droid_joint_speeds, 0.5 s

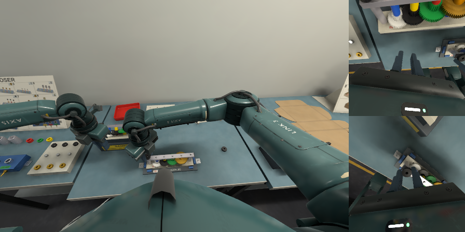R joints 79 0 -95 94 -102 86 -136, 347 90 89, 0 0 -100, 78 -62 0, 25. L joints 99 63 -112 119 -93 76 -142, 386 267 122, 0 0 -100, -30 -95 0, 21. Torso joints 431. Base. Camera 111 -6 542, 71 -5 -70, -7 -100 0

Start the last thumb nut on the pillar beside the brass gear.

[0.11, 0.10, 0.11, 0.13, 0.11, 0.10, 0.09, 0.64, 0.00, 0.00, 0.00, 0.00, 0.00, 0.00, 0.00, 0.81, 0.000, 0.000, 0.000, 0.000]
